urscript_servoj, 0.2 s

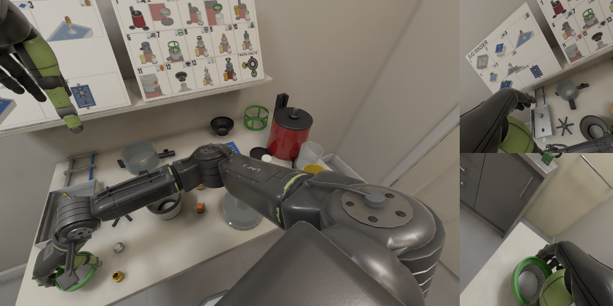R joints 65 3 -86 83 60 -53 8, 423 173 54, 1 0 -100, 30 95 0, 82, tips 15 -1 124, 21 95 125, 4 96 125, -13 91 122, -27 91 109. L joints 128 14 -84 95 91 -96 81, 426 -22 455, 0 0 -100, -100 0 0, 96, tips 15 12 123, 21 -106 124, 4 -106 125, -13 -107 122, -28 -104 102. Torso joints 414. Base. Head -40 46. Camera 85 -51 605, 53 -45 -72, -64 -77 0
servoj([1.1398, 0.0496, -1.4971, 1.4475, 1.0404, -0.9260, 0.1478]) # right
rq_move(37) # right
set_thumb([0.015, -0.001, 0.124]) # right
set_index([0.021, 0.095, 0.125]) # right
set_middle([0.004, 0.096, 0.125]) # right
set_ring([-0.013, 0.091, 0.122]) # right
set_little([-0.027, 0.091, 0.109]) # right
servoj([2.2280, 0.2430, -1.4607, 1.6526, 1.5918, -1.6832, 1.4125]) # left
rq_move(0) # left
set_thumb([0.015, 0.012, 0.123]) # left
set_index([0.021, -0.106, 0.124]) # left
set_middle([0.004, -0.106, 0.125]) # left
set_ring([-0.013, -0.107, 0.122]) # left
set_little([-0.028, -0.104, 0.102]) # left
set_torso([0.414])
set_base([0.000, 0.000, 0.0000])
set_head([-0.6979, 0.7981])

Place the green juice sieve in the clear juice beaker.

servoj([1.1589, 0.0527, -1.4820, 1.4652, 1.0556, -0.9503, 0.1547]) # right
rq_move(76) # right
set_thumb([0.015, 0.011, 0.125]) # right
set_index([0.021, 0.088, 0.126]) # right
set_middle([0.005, 0.091, 0.125]) # right
set_ring([-0.012, 0.088, 0.122]) # right
set_base([0.000, 0.000, -0.0001])
